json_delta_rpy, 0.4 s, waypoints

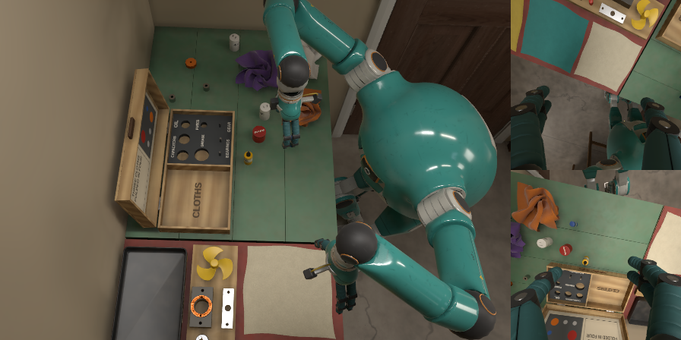R 394 -123 1034, 0 0 -100, 11 99 0, 95, tips 0 -58 146, 12 54 147, -12 54 147. L 445 297 1095, 0 0 -100, 0 -100 0, 126, tips 0 75 145, 12 -74 147, -12 -74 147. Base. Camera 722 465 2126, -17 -40 -90, -95 32 4

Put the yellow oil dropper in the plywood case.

{"right": {"position": {"x": 30.1, "y": -28.1, "z": -43.2}, "rotation": {"roll": 0.1, "pitch": -0.1, "yaw": -5.7}, "grip": 0.54, "thumb": {"thumb_x": 0.0, "thumb_y": 11.7, "thumb_z": -0.1}, "index": {"index_x": 0.0, "index_y": -17.8, "index_z": -0.1}, "middle": {"middle_x": 0.0, "middle_y": -17.8, "middle_z": -0.1}}, "left": {"position": {"x": 0.0, "y": 0.1, "z": 0.0}}}
